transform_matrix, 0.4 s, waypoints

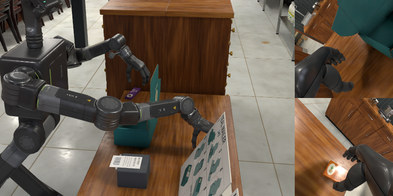R 689 -6 68, 0 0 -100, 97 23 0, 78, tips 15 0 124, 21 93 126, 4 93 125, -13 94 121, -28 93 108. L 334 418 150, 2 8 -100, -97 26 0, 65, tips 15 -7 124, 21 -86 125, 4 -86 125, -13 -87 121, -27 -89 109. Base. Camera 653 -1389 929, -13 89 -43, 99 14 0
right matrix: -0.233 0.973 0.002 0.689 0.973 0.233 0.002 -0.006 0.001 0.002 -1.000 0.068; gripper: 0.078; thumb: 0.015 0.000 0.124; index: 0.021 0.093 0.126; middle: 0.004 0.093 0.125; ring: -0.013 0.094 0.121; little: -0.028 0.093 0.108
left matrix: -0.259 -0.966 0.023 0.334 -0.962 0.260 0.080 0.418 -0.084 -0.002 -0.997 0.150; gripper: 0.065; thumb: 0.015 -0.007 0.124; index: 0.021 -0.086 0.125; middle: 0.004 -0.086 0.125; ring: -0.013 -0.087 0.121; little: -0.027 -0.089 0.109
base: 0.000 0.000 0.000

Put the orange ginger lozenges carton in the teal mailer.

right matrix: -0.241 0.970 0.001 0.689 0.970 0.241 0.001 -0.006 0.000 0.001 -1.000 0.020; gripper: 0.069; thumb: 0.015 0.006 0.124; index: 0.021 0.089 0.126; middle: 0.004 0.088 0.125; ring: -0.013 0.088 0.121; little: -0.028 0.088 0.110
left matrix: -0.259 -0.966 0.023 0.334 -0.962 0.260 0.080 0.419 -0.083 -0.001 -0.997 0.150; thumb: 0.015 -0.006 0.124; middle: 0.004 -0.087 0.125
